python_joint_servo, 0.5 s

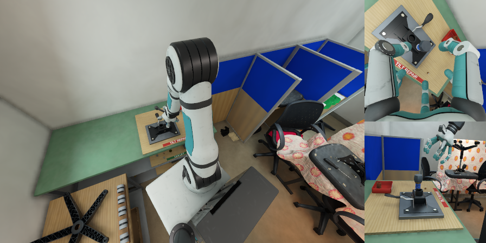R joints 16 17 139 2 -8 96, 516 -131 1100, 50 -15 -85, -38 -92 -6, 99, tips 0 -58 146, 55 -18 146, 34 47 147, -34 46 146, -55 -18 147. Torso joints 875. Base. Camera 0 141 1813, 47 -37 -80, -61 -79 0
arm.servo_j([0.279, 0.301, 2.423, 0.032, -0.137, 1.669])
arm.gripper.move(0.099)
arm.move_thumb(0.000, -0.058, 0.146)
arm.move_index(0.055, -0.018, 0.146)
arm.move_middle(0.034, 0.047, 0.147)
arm.move_ring(-0.034, 0.046, 0.146)
arm.move_little(-0.055, -0.018, 0.147)
torso.move(0.875)
base.move(0.000, 0.000, 0.000)

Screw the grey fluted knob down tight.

finish()
